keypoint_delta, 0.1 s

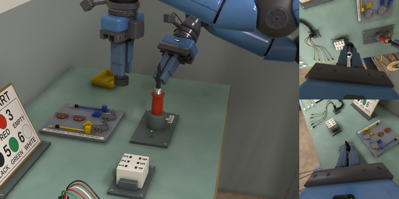R 52 441 1166, -45 64 -62, -81 0 59, 11. L -45 353 979, 0 100 0, 57 0 82, 16. Base. Camera 593, 2 40 92, 100 -5 0

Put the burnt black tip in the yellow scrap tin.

R500494500491501506508501494 L500500500492500488509500513 B500500500
